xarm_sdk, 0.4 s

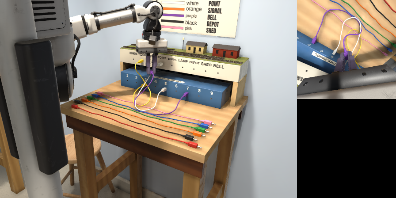R 759 72 126, 0 1 -100, -74 67 1, 11. Base. Camera -59 -447 407, 77 50 -38, 55 -84 1
arm.set_servo_cartesian([759.0, 72.1, 126.4, 179.6, 0.4, -132.4])
arm.set_gripper_position(84)
base.move(0.0, 0.0, 0.0)

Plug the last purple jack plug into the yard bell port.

arm.set_servo_cartesian([776.8, -24.8, 139.7, 179.9, 0.7, -150.1])
arm.set_gripper_position(0)
